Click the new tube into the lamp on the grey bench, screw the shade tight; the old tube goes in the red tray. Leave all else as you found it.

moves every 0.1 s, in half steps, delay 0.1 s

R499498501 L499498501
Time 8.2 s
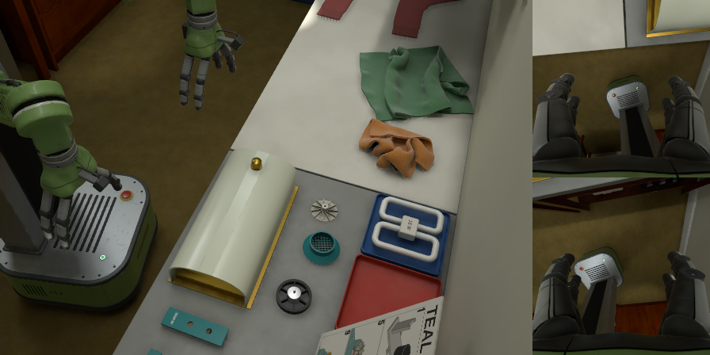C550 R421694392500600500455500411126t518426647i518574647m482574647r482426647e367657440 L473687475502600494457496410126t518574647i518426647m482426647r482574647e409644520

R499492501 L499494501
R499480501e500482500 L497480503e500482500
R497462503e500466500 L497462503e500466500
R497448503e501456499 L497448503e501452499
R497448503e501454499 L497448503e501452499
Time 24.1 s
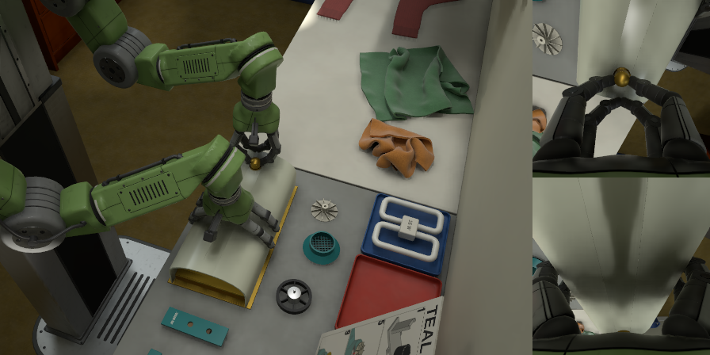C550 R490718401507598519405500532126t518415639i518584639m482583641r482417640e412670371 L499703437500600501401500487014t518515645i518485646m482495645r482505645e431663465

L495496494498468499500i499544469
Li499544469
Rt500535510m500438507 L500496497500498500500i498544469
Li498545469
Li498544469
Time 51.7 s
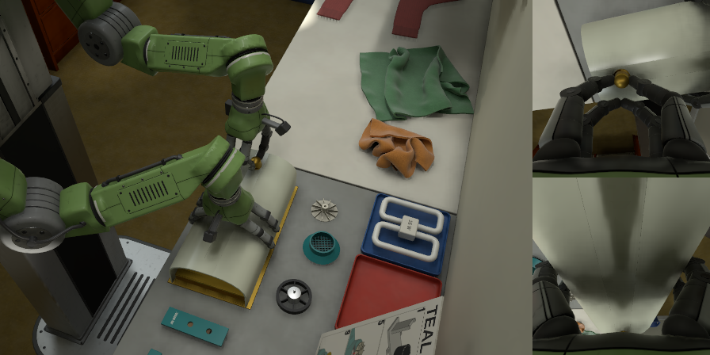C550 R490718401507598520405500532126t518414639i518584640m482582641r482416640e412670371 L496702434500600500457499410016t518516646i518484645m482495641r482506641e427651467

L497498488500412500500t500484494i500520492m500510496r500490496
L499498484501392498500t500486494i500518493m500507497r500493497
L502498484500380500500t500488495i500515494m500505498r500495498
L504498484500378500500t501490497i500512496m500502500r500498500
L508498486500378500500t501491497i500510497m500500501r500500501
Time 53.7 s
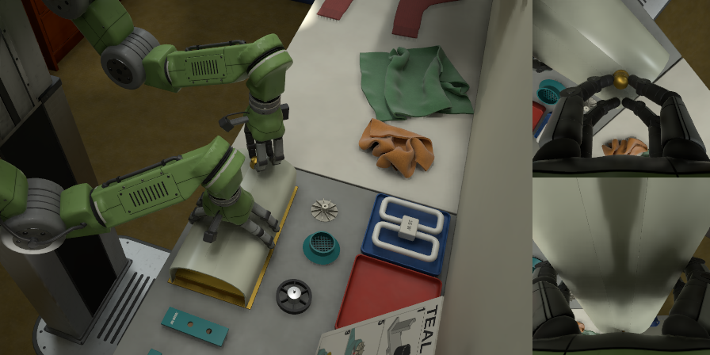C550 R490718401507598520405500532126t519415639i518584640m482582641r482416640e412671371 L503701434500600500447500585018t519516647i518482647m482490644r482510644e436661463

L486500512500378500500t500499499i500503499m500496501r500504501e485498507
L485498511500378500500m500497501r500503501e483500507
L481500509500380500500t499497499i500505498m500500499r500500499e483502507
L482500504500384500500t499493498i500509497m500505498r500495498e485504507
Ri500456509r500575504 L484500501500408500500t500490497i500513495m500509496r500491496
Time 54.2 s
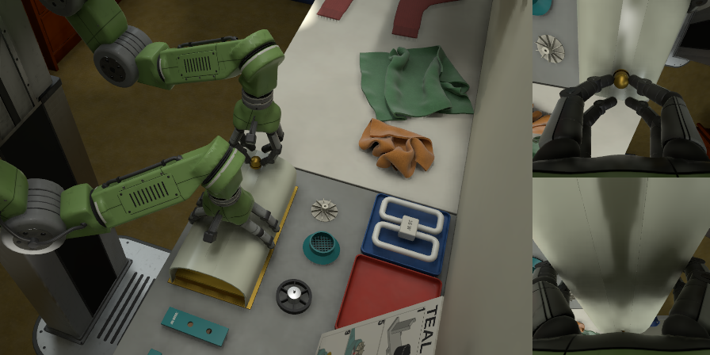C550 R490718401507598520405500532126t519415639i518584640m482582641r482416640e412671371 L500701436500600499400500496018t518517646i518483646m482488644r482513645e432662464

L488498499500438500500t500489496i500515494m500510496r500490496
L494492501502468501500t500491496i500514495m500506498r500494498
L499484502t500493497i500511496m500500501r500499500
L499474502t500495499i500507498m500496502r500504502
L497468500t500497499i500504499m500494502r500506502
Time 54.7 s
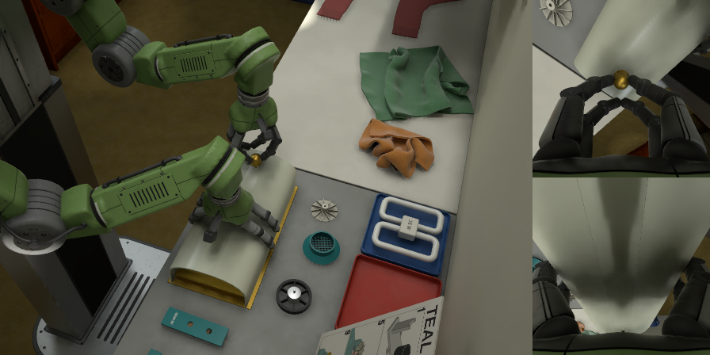C550 R490718401507598520405500532126t519415639i518584639m482582641r482416640e412671371 L498698436500600500406500467017t519516646i518483646m482492643r482508643e432661464

L498472499
L498480499
L500488500
hold
hold
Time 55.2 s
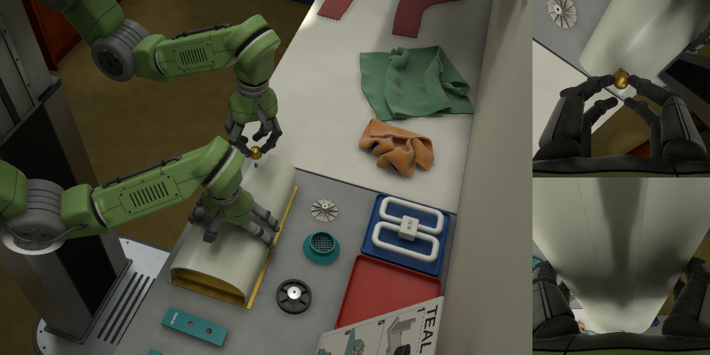C550 R490718401507598520405500532126t519415639i518584639m482582641r482416640e412671371 L498694436500600500406500467018t519516646i518483646m482488645r482513645e432658464

hold
L510498500498506499500
L522498501498512499500
L539498501500518500500
R499500502 L552500500500526500500e542486483
R499490502e500496500 L562500503500532500500e549482483
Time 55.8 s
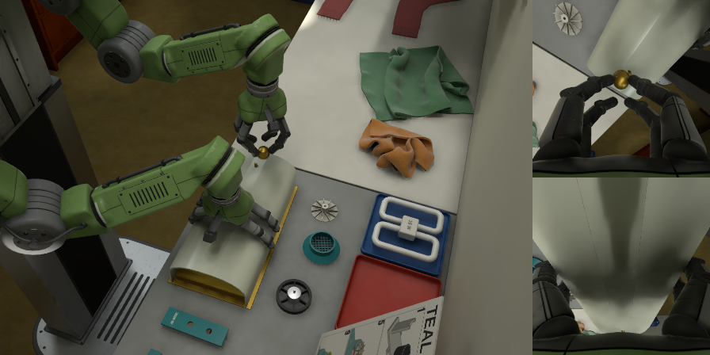C550 R490718401507598520405500532126t519415639i518584639m482582641r482416640e412671371 L506694436499600500402499479018t519516646i518483646m482488645r482513645e438657462

R500478500 L566500511500536500500t500496499i501507498m500502500r500499500
R500466500 L562502523500538497500t500495498i501508497m500503499r500497499
R498454499500502500500 L557500534500538497500t500494498i501509497m500504499
R495436496500504500500 L546502545500538497500i501509497r500497499
R496420492500508500500 L540504554500538497500t500493498i501509497r500497500
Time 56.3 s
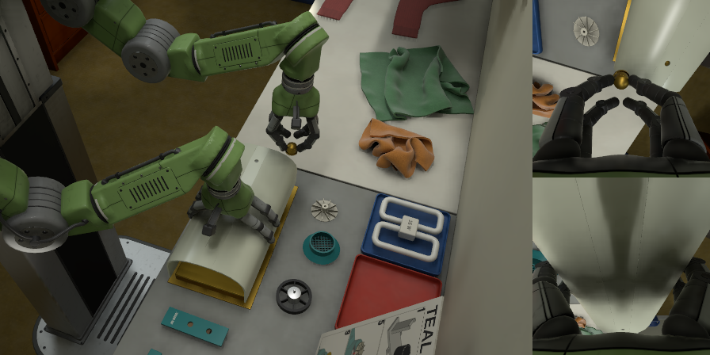C550 R489709400507598519406500533126t519415639i518584639m482582641r482417640e413669371 L521695443499600500401499512017t519516646i518483646m482491644r482510644e450654459

R494406488499512502500 L537506561501538498500t500494498i501508497r500499500
R491406481499516502500t499526509i500457510 L536506563501538498500t500495499i501507498m500499501r500501501
R487422471498524503500 L535506564501538498500t500496499i501505499m500497501r500503501
R484444461498532503500 L532510562501538498500t500497499i501504499m500496501r500504501
R480466456498536503500 L529516555501538498500i501503499m500496501r500504501
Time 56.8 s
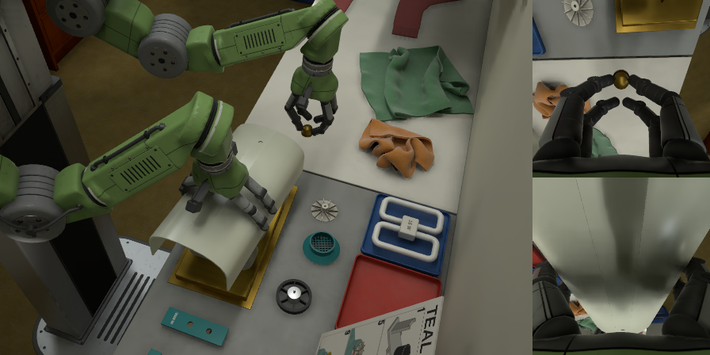C550 R487690395508598517413499549126t518414639i518584639m482582641r482417640e413661371 L531697459499600500410499544018t519516647i518483647m482489645r482511645e456652462

R478480455498538503500 L528526547501538498500t500498499i501503499m500497501r500504501
R478490455498538503500 L522542535500538500500i501503499m500497501
R478494455496538502500 L516554526500538500500i501503499
R478496455497536500500e470488498 L508570513501536498500t500497499i501505499m500501500r500499500
R478496455497536500500e470490498 L503578502500534497500t500496499i501507498m500503499r500497499
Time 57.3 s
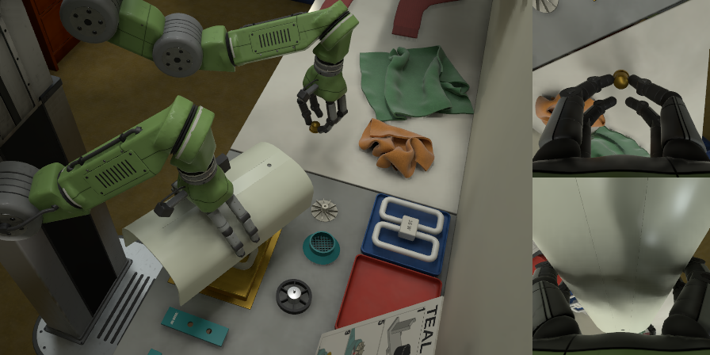C550 R482688383511599511434499575126t518414639i518584639m482582641r482417640e405658369 L537709468499600500430499571018t519516647i518482647m482486646r482514645e461655464

R478496455497538500500e471490499 L501574496500530497500t500495499i501507498m500504499
R477496456497538500500 L500562497500522497500i501506497m500502499
R478494455498538499500 L500544497501512498500t500496498i501505498m500499500r500501500
R478496455498536499500 L497530498t500497499i501504499r500502501
R477496456498536499500 L498514499t500498499i501503499m500497501
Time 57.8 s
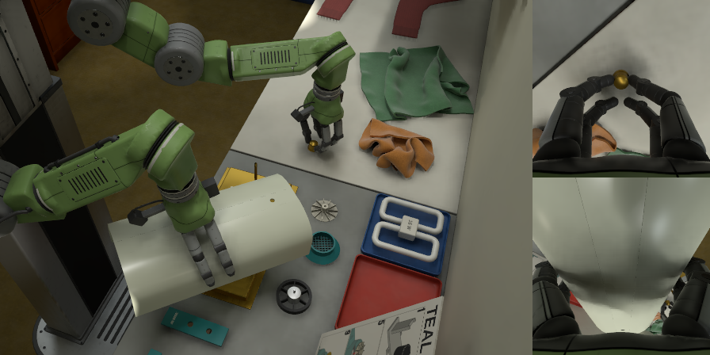C550 R477687371514599506463500593126t518414639i518584639m482582641r482417640e398656369 L537724467499600500443499582018t519516647i518483646m482488645r482513645e460659464

R477496456498538499500 L497506500i501503499r500502501
R479496458500538497500 L497502500i501503499
R480496456500536497500 Li501503499
R478496455500536497500 Li501504499
R480496456498538496500 L498500499t500497499i501505499m500501500r500499500
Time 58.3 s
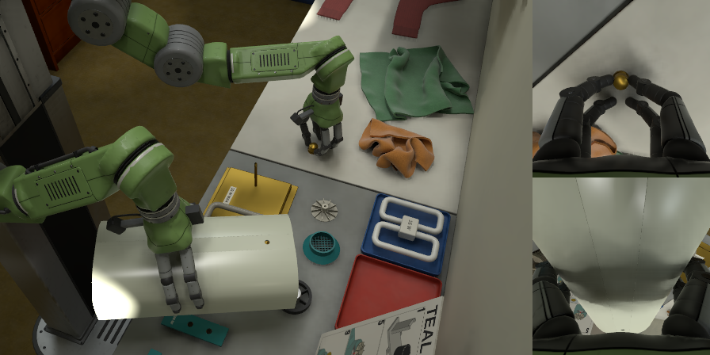C550 R472687360517599500496500600126t518414639i518584639m482582641r482417640e392656371 L537725467500600500443499582018t519516647i518482646m482486646r482514646e460660464

R479496458498538496500 Li501506498m500502499r500498499
R479496458500536497500 Li501505498
R479496460501532496500 Li501504499m500501500r500499500
R482496467501528496500 Li501504499
R488498476498520496500r500576503 Li501505499
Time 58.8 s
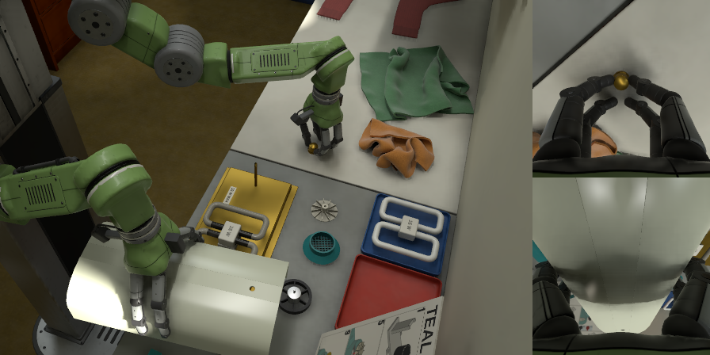C550 R468686349519598495526499597126t518414639i518584639m482582641r482417640e389655374 L537725467499600500443499582018t519516647i518483646m482487645r482513645e460660464

R490498483498514499500 Li501504499
Li502504499m500499500r500501500
R497496498 Lt500498499i502503499
R497496500498500499500 Li501502499m500498500r500502500
Li501502499
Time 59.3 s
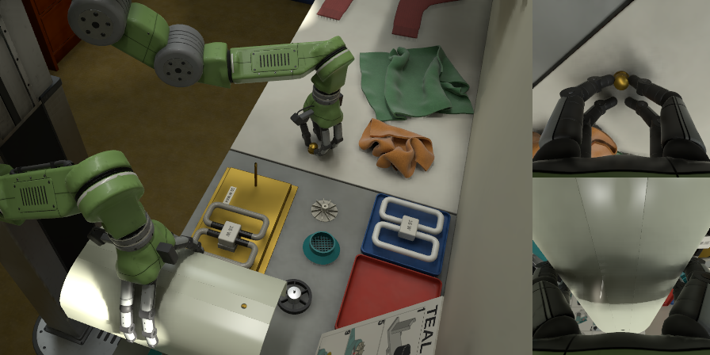C550 R467686347519598493532500595126t518414639i518584639m482582641r482417640e388655375 L537725467499600500443499582018t519517647i518483646m482486645r482514646e460660464

Lt500496499i501505499m500502500r500498500
Lt500497499i501504499m500502499r500498499
L497498500t500499500i500501500m500501500r500499500
Lt500501500i500499500m500498500r500502500
L499496502t500502500i500498500m500497501r500503501
L499494502500502500500t500503500i500498500m500496501r500504501
L499482502t500503500i500497500m500496500r500504500
L497466500500504500500t500506500i500494500m500493500r500507500
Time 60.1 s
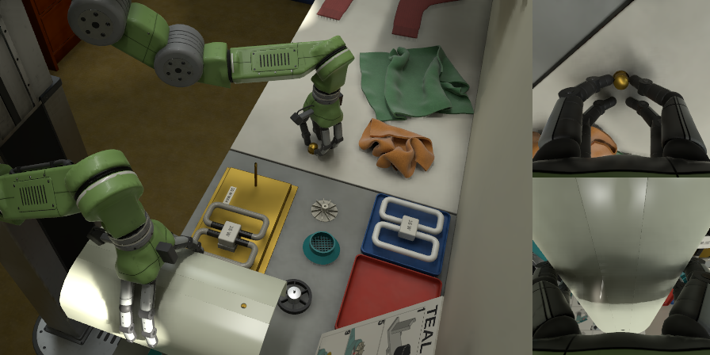C550 R467686347519598493532500595126t518414639i518584639m482582641r482417640e388655375 L537724467499600500443499582023t519519647i518481646m482484646r482516646e460659464

L498440499498508499500t500510500i500489500m500488500r500512500
L498420496500514500500t500514500i500486500m500484501r500516501
L495402489500518500500t500510500i500490500m500487501
L491398474500522500500
L482416443500530500500r500503500
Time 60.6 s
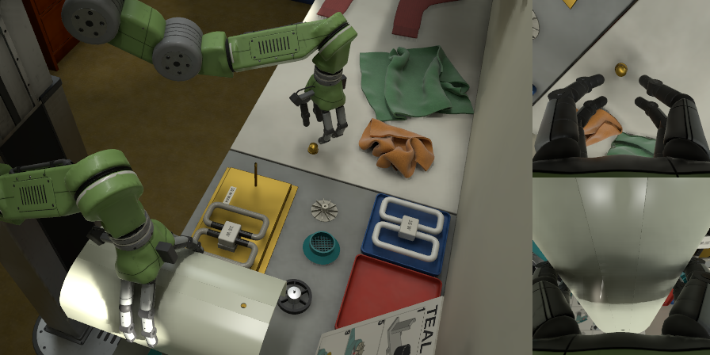C550 R467686347519598493532500595126t518414639i518584639m482582641r482417640e388655375 L537706466501600500452500588052t519534647i518466646m482467647r482533647e460653463

Re500502500 L473444411500536503500e488466479
L464470388500538503500r500501500
R500498500501500498500 L462482382500538500500
L452492385498538496500
R497496500 L442492389496538492500
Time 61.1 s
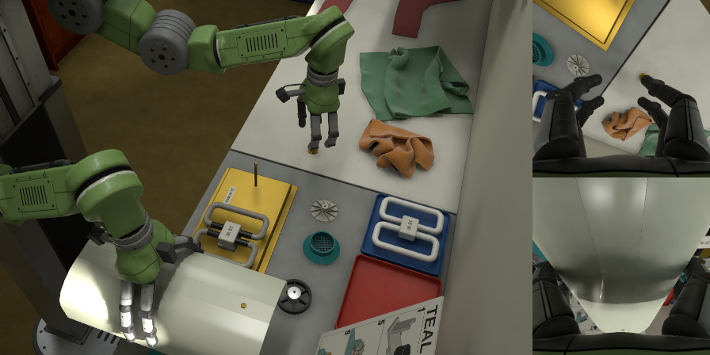C550 R467687347520598494532500595126t518414639i518584639m482582641r482417640e388656375 L530695441501600501482499598054t519535647i518465646m482466647r482534647e455649458

L426496400494536488500
L413496408494536484500
L402500417495534477500
L397502424494532474500e419522545
L395504430494530474500e430516556
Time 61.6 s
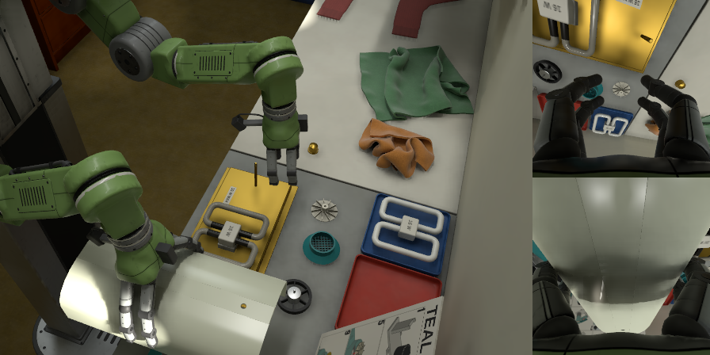C550 R467686347520598494532500595126t518414639i518584639m482582641r482417640e388656375 L510694417516599496513502599054t519535647i518465646m482466647r482535647e437654462

L399508432496528475500e452510557
L407522438497522480500
L421534446498514486500
L440538460497508493500
L459534471
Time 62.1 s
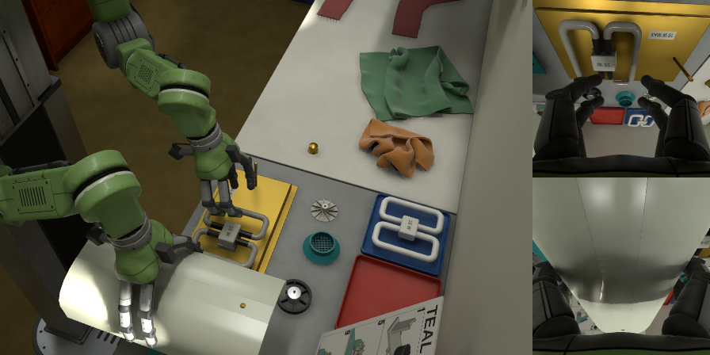C550 R467686347520598494532500595126t518414639i518584639m482582641r482417640e388656375 L488699401532594490531499595054t519535647i518465646m482466647r482535647e431658472

L476526482
L484516491
L491506496
L496502499
hold
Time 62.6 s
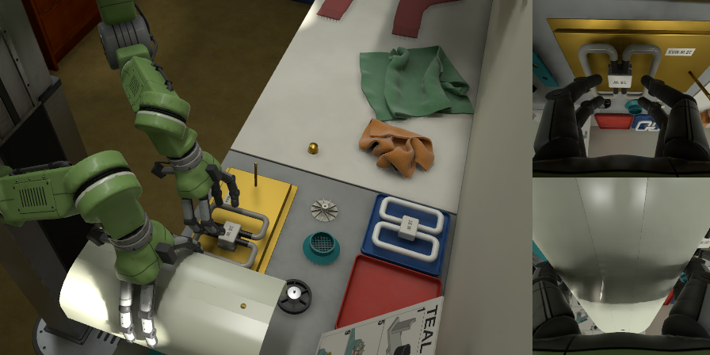C550 R467686347520598494532500595126t518414639i518584639m482582641r482417640e388656375 L483704397532594489532500595054t519535647i518465646m482466647r482535647e432659473

hold
hold
Rt501526508i500458509 L503514500
L505530496498498499500
L505546496498498496500
L505552496
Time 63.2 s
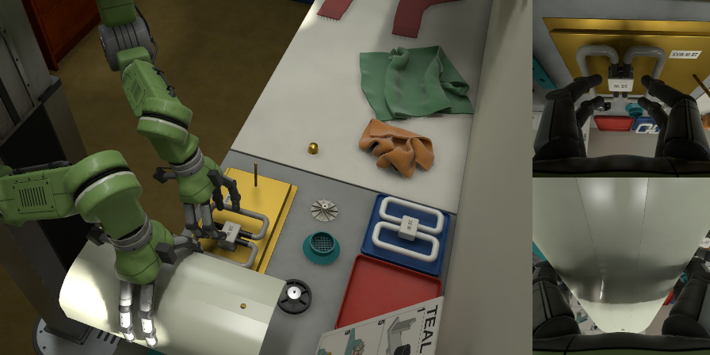C550 R467686347520598494532500595126t519415639i518584639m482582641r482417640e388656375 L484709396533594489531500595054t519535647i518465646m482466647r482535647e432661473

L503550500
L502540501
L499528502
L499516502
hold
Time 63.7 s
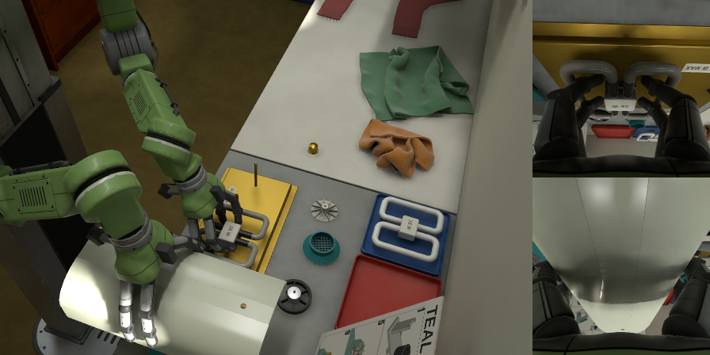C550 R467686347520598494532500595126t519415639i518584639m482582641r482417640e388656375 L485718396534593489532500595051t519535647i518468646m482466647r482535647e431663473

Li500496501
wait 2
Lt500495500i500504500m500505500r500495500
hold
Lt500495500i500505500m500505500r500495500
Lt500495500i500505500m500505500r500495500
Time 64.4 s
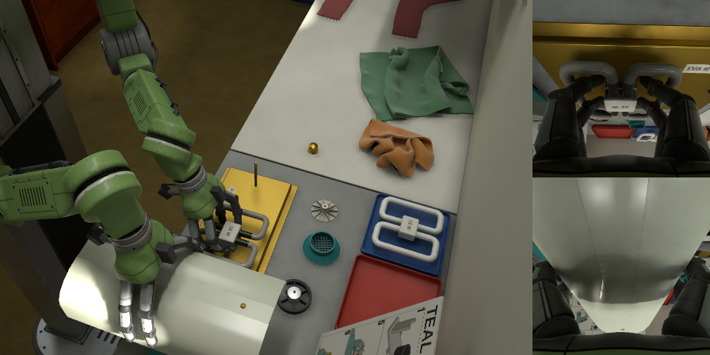C550 R467686347520598494532500595126t519415639i518584639m482582641r482417640e388656375 L485718396534593488532500595047t519532647i518469646m482469647r482531647e431663473

Lt500495500i500505500m500501500r500495500
Lt500495500i500505500r500499500
Lt500495500i500505501
Lt500495500
Lt500494500i500505500
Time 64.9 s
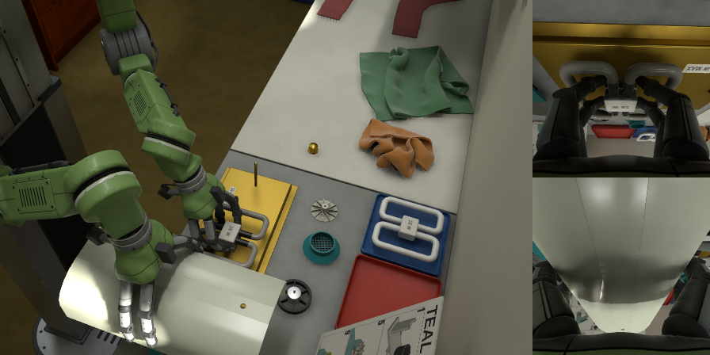C550 R467686347520598494532500595126t519415639i518584639m482582641r482417640e388656375 L485718396534593489532500595035t518525647i518475647m482469647r482530647e431663473

Lt500495500i500506500
Lt500494500r500499500
Lt500494500i500505500
Lt500494500i500505500
Lt500494500i500505500
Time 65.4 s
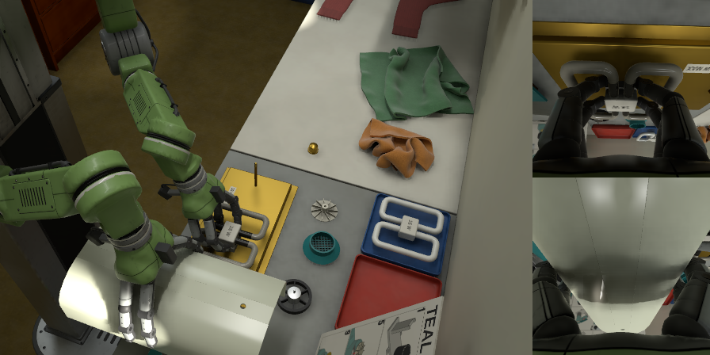C550 R467686347520598494532500595126t519415639i518584639m482582641r482417640e388656375 L485718396534593488531500595021t518517647i518481647m482470647r482530647e431663473

Lt500500499i500505500
Li500505500
R500498500 Li500505500
Li500505500
Lt501500500i500505500
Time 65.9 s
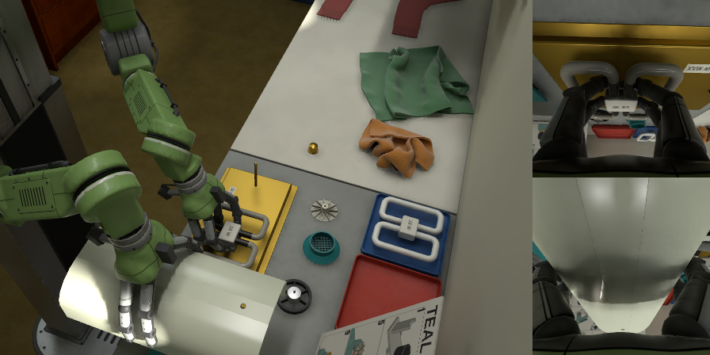C550 R467686347520598494532500595126t519415639i518584639m482582641r482417640e388656375 L484718396534593488532500595015t518518646i518487647m482470647r482531647e431663473

Lt500493498i500510496m500511497r500488497
Lt500480491i500527485m500531489r500468488
Lt500469483i500541471m500545477r500453476
L499502502t500469482i500542469m500549473r500451473
L497500500500500497500t500472483i500540471m500549473
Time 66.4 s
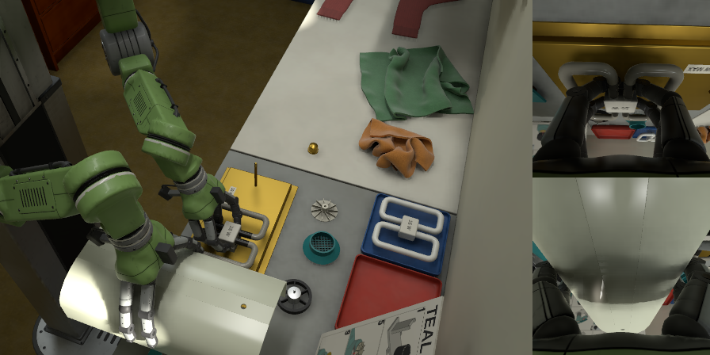C550 R467686347520598494532500595126t519415639i518584639m482582641r482417640e388656375 L485719396534593489532500595005t518512644i518492644m482472646r482527646e431663473

Li500538472
L496500502500500497500t500477486i500530478m500548474r500452473
L496500502498500496500
L496500502498498496500
L496502502500498497500
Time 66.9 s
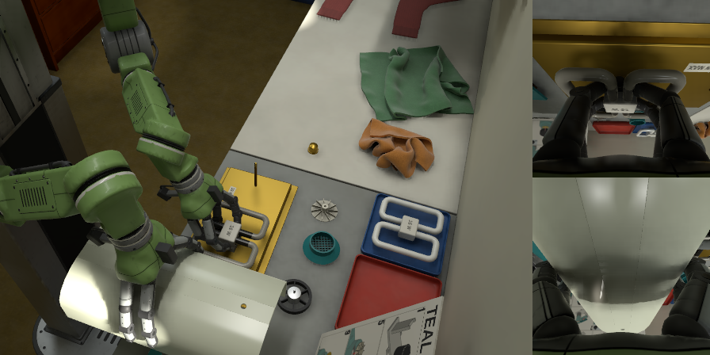C550 R467686347520598494532500595126t519415639i518584639m482582641r482417640e388656375 L485718396539591487531500595000t518509642i518497642m482472645r482527645e431663475

L496502502498500499500
L496502502500500500500t500478487i500530480
hold
hold
Lt500483491i500523486m500539483r500462482
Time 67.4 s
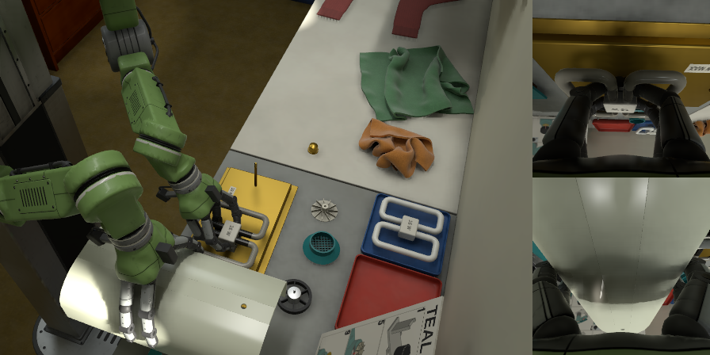C550 R467686347520598494532500595126t519415639i518584639m482582641r482417640e388656375 L485718396541590486531500595000t518509643i518497642m482472646r482527645e431664476

Rt499526508m501428504 Lt500494497i500509496m500515496r500486496
Lt500501500i500501500m500500501r500500501
Lt500501500i500499500m500499500r500501500
Lt500501500m500499500r500501500
Lt500501500i500499499m500499500r500501500
Lt500508501i500493500m500495500r500505500
Lt500520502i500475502m500488500r500512500
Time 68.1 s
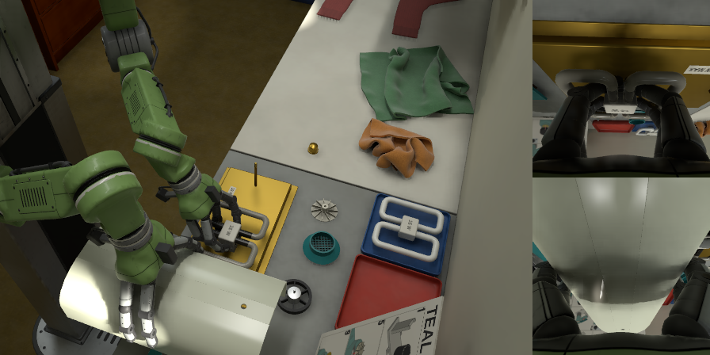C550 R467686347520598494532500595126t518415639i518584639m482582641r482417640e388656375 L484718396540591487531500595002t518512643i518494643m482469646r482530646e431664476

Lt500525502i500472503
Lt500524502i500480502m500495500r500506500
Lt500517501i500491501m500501500r500500501
Lt500506501i500496501r500498500
Lt500498501m500505500r500495500
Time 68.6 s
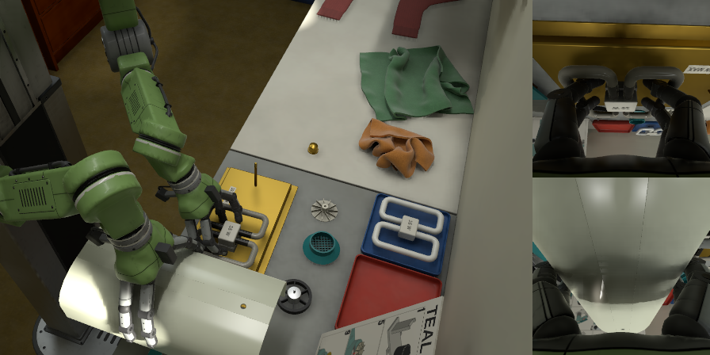C550 R467686347520598494532500595126t518415639i518584639m482582641r482417640e388656375 L484718396540591487531500595052t518538645i518470645m482459646r482540646e431663476

Lt500496501m500505500r500495500
Lm500505500
Lt500489499i500513498m500515498r500485498
L500502500t500478495i500528492m500530492r500470492
L500496500t500476493i500529490m500530490r500469489
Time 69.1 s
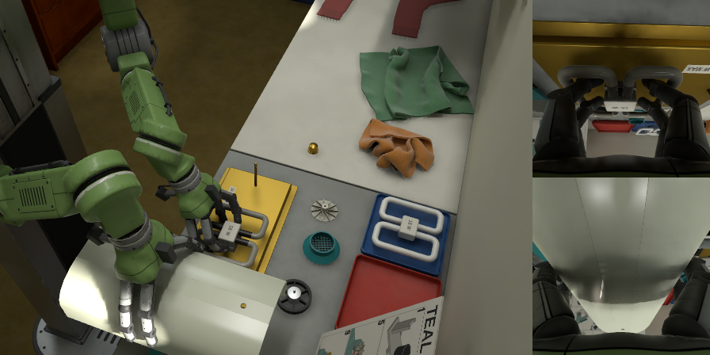C550 R467686347520598494532500595126t518415639i518584639m482582641r482417640e388656375 L484718396540591487531500595040t518530646i518474645m482470646r482529646e431663476

L503488500499500502500t500507502i500487503m500496501r500505501
L508484499501500506500t500518505i500474506m500493502r500508502
L513484495503500510500t500518504i500472505m500492502r500508501
L513488495505500511500t500506501i500490501m500495501r500505500
L511490495503500510500i500499500m500499500r500500499
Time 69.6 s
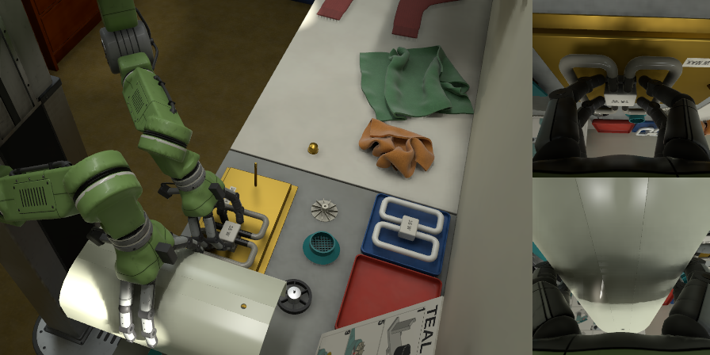C550 R467686347520598494532500595126t518415639i518584639m482582641r482417640e388656375 L486716396536593488531500595055t518534647i518464647m482465647r482535647e432663472

Li500503500m500501500
Lm500502499r500499500
hold
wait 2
Lt500494499i500505499m500505500r500495500
hold
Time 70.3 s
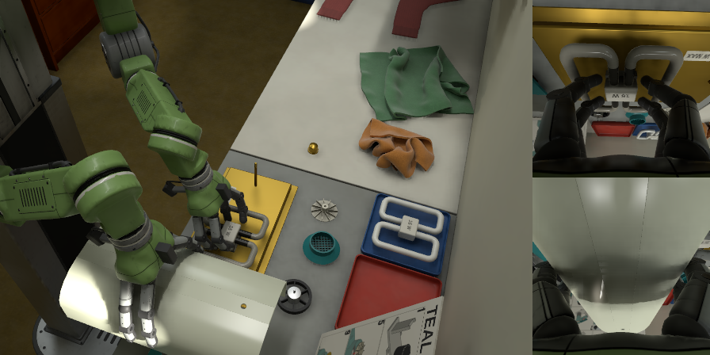C550 R467686347520598494532500595126t518415639i518584639m482582641r482417640e388656375 L487715395533594489531500595053t518534647i518466647m482467646r482534646e432663471

Lt500495500i500505500r500495500
Lt500496500i500504500m500505500r500495500
Lt500501500i500499500m500499500r500499500
Lt500496499i500506499m500506499r500494499
Lt500491498i500513497m500513497r500488497
Lt500488497i500518495m500518495r500483495
L500494500
